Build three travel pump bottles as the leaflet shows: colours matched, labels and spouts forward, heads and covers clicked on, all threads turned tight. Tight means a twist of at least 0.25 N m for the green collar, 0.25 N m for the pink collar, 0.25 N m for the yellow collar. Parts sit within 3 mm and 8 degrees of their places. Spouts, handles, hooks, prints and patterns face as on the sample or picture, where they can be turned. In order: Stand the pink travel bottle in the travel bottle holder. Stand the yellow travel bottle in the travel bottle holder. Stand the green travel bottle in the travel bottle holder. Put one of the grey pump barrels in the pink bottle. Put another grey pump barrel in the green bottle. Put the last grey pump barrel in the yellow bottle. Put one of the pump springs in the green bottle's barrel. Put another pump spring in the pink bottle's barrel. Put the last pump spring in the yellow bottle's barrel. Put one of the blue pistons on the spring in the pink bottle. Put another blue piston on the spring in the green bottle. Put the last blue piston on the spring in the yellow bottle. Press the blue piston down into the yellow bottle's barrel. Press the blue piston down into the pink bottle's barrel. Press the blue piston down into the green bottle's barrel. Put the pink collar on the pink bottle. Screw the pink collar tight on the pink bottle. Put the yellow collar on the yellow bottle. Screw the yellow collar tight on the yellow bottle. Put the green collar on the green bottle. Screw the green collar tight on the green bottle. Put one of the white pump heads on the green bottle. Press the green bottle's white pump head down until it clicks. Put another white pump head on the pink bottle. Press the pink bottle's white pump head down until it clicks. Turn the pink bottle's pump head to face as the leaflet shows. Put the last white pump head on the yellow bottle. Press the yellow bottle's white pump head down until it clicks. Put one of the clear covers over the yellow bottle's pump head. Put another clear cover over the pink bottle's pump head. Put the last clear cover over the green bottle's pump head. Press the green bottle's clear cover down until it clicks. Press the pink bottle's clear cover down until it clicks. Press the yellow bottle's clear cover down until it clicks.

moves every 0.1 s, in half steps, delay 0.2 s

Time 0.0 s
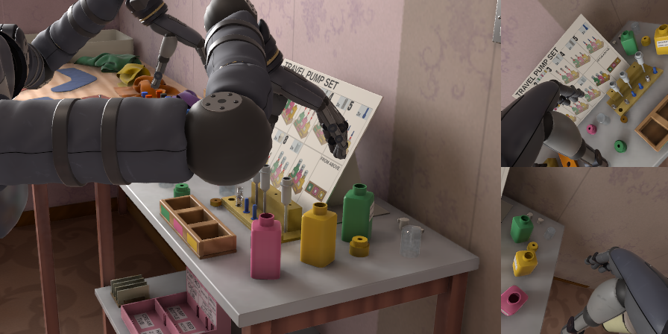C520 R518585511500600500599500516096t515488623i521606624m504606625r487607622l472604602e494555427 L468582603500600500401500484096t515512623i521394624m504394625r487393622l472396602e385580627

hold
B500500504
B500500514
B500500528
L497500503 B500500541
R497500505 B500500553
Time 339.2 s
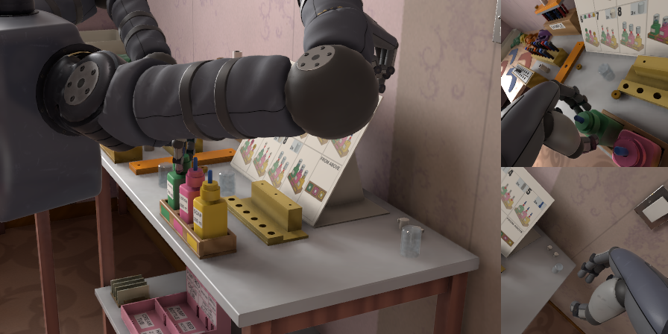C520 R540566523500600500578500562037t515521625i524573625m506573625r490540566l479539560e520543430 L467616584500600500489500401038t515480625i524427625m506427625r490460566l478461560e428538622

hold
hold
L500498502
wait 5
L498500499498500500500
hold
hold
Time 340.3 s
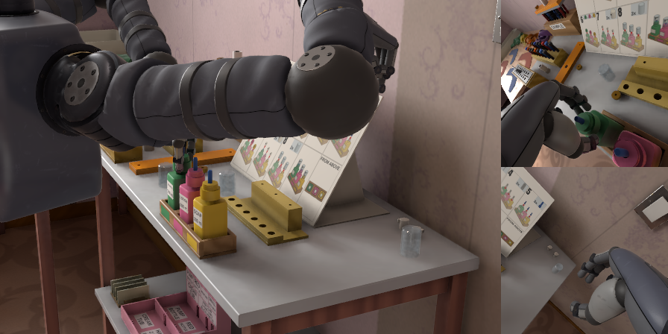C520 R540566523500600500578500562037t515521625i524573625m506573625r490540566l479539560e520543430 L467616584500600500489500401038t515480625i524427625m506427625r490460566l478461560e428537622

hold
hold
hold
L500502500
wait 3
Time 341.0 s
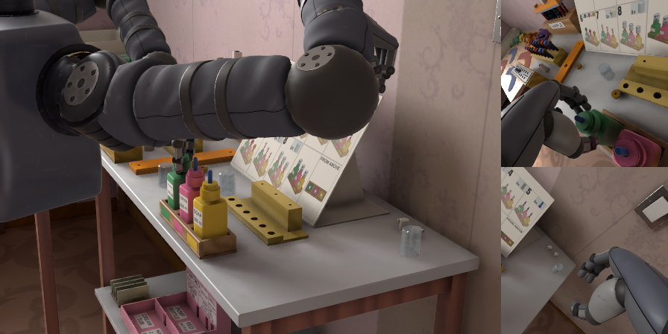C520 R540566523500600500578500562037t515521625i524573625m506573625r490540566l479539560e521543430 L467616584500600500489500401038t515480625i524427625m506427625r490460566l478461560e427538622

hold
hold
L500498500502500500500
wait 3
L500500500
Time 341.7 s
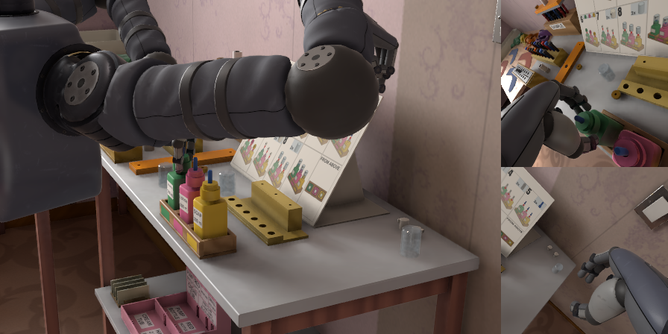C520 R540566523500600500578500562037t515521625i524573625m506573625r490540566l479539560e520543430 L467616584500600500489500401038t515480625i524427625m506427625r490460566l478461560e428538622

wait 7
L500500500499500502500
hold
hold
L498500500
hold
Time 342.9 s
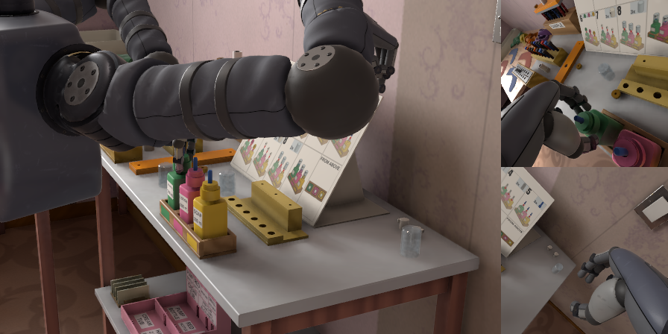C520 R540566523500600500578500562037t515521625i524573625m506573625r490540566l479539560e520543430 L467616584499600500489500401038t515480625i524427625m506427625r490460566l478461560e428538622

hold
hold
hold
hold
L500500500501500498500
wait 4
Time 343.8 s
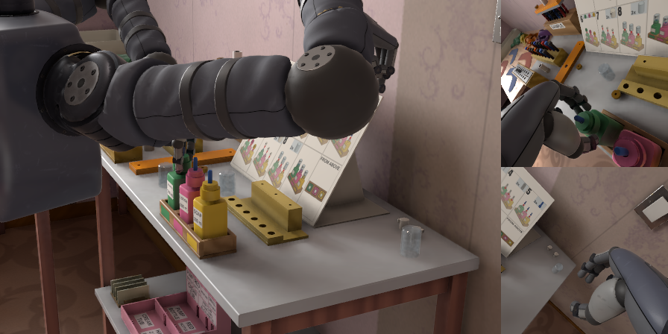C520 R540566523500600500578500562037t515521625i524573625m506573625r490540566l479539560e520543430 L467616584500600500489500401038t515480625i524427625m506427625r490460566l478461560e428538622

hold
hold
L500498500
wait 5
L500502500498500500500
hold
hold
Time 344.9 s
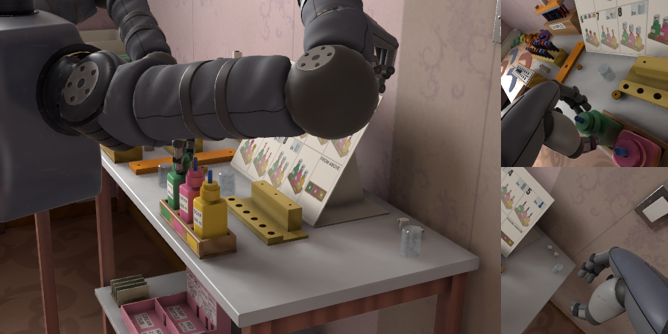C520 R540566523500600500578500562037t515521625i524573625m506573625r490540566l479539560e520543430 L467616584500600500489500401038t515480625i524427625m506427625r490460566l478461560e428538622

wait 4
L498498500
hold
hold
hold
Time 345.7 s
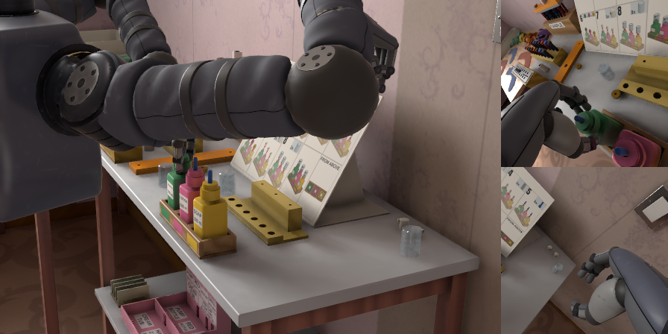C520 R540566523500600500578500562037t515521625i524573625m506573625r490540566l479539560e520543430 L467616584500600500489500401038t515480625i524427625m506427625r490460566l478461560e427538622

hold
hold
L500502500502500500500
hold
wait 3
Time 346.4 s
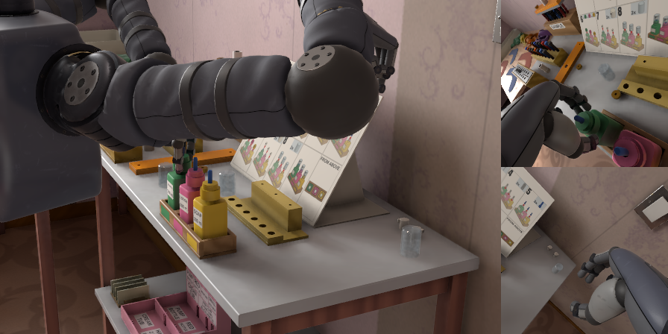C520 R540566523500600500578500562037t515521625i524573625m506573625r490540566l479539560e520543430 L467616584500600500489500401038t515480625i524427625m506427625r490460566l478461560e428538622

hold
hold
L500498500
hold
hold
L500500500
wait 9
L500500500498500500500
hold
hold
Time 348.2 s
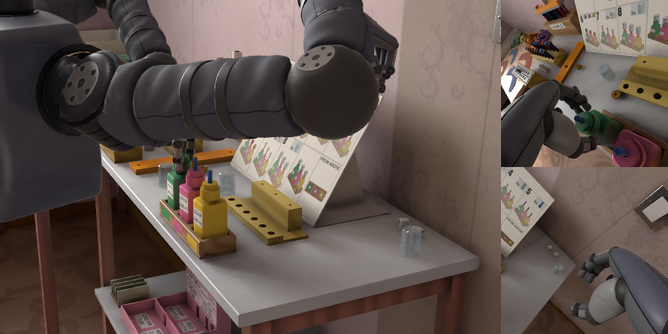C520 R540566523500600500578500562037t515521625i524573625m506573625r490540566l479539560e520543430 L467616584500600500489500401038t515480625i524427625m506427625r490460566l478461560e428538622

hold
hold
L498500500
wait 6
L500500500501500498500
hold
hold
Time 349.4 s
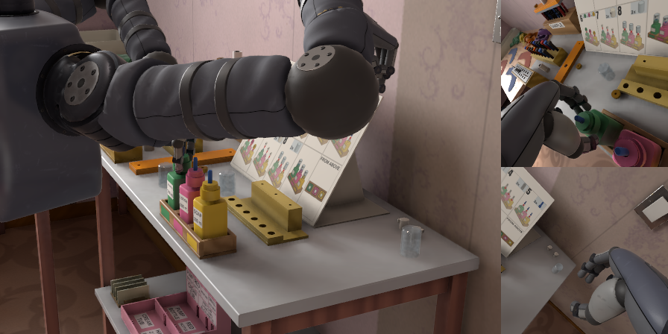C520 R540566523500600500578500562037t515521625i524573625m506573625r490540566l479539560e521543430 L467616584500600500489500401038t515480625i524427625m506427625r490460566l478461560e427538622

hold
hold
L500500500500500502500
hold
hold
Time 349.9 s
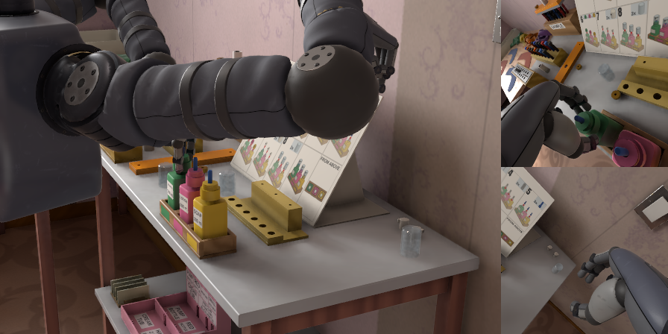C520 R540566523500600500578500562037t515521625i524573625m506573625r490540566l479539560e520543430 L467616584501600500489500401038t515480625i524427625m506427625r490460566l478461560e428538622

hold
hold
L500500500498500500500
hold
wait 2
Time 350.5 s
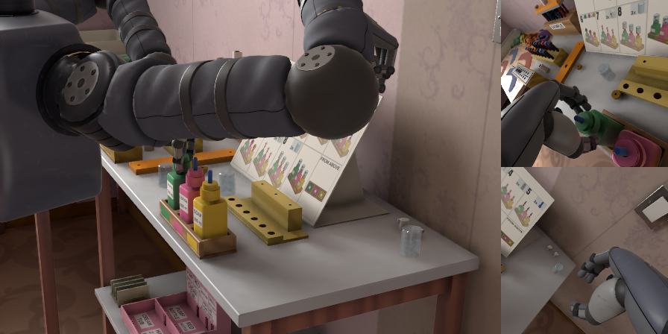C520 R540566523500600500578500562037t515521625i524573625m506573625r490540566l479539560e520543430 L467616584500600500489500401038t515480625i524427625m506427625r490460566l478461560e428538622

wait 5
L498498499
L498498499502500500500
hold
hold
hold
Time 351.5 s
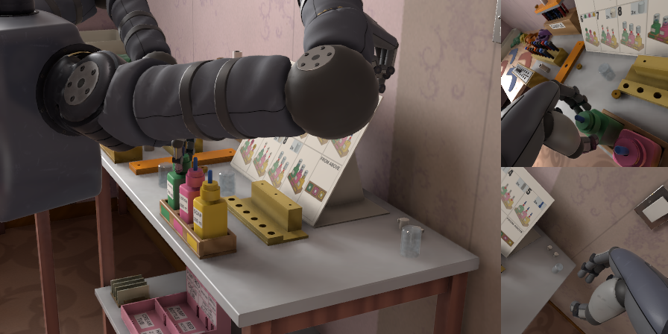C520 R540566523500600500578500562037t515521625i524573625m506573625r490540566l479539560e520543430 L467616584500600500489500401038t515480625i524427625m506427625r490460566l478461560e428538622

L500500502
hold
L500500502
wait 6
L500502498
hold
L500500500
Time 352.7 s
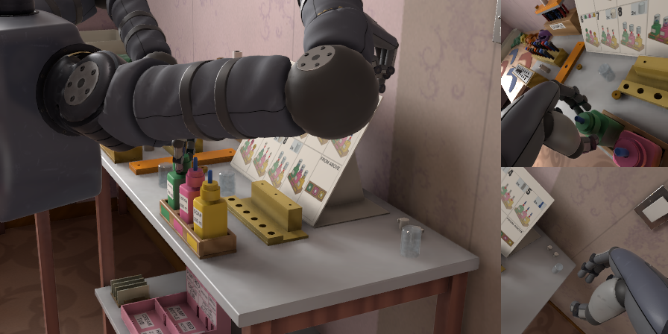C520 R540566523500600500578500562037t515521625i524573625m506573625r490540566l479539560e520543430 L467616584500600500489500401038t515480625i524427625m506427625r490460566l478461560e428538622

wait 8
L500498500498500500500
hold
hold
L498500500
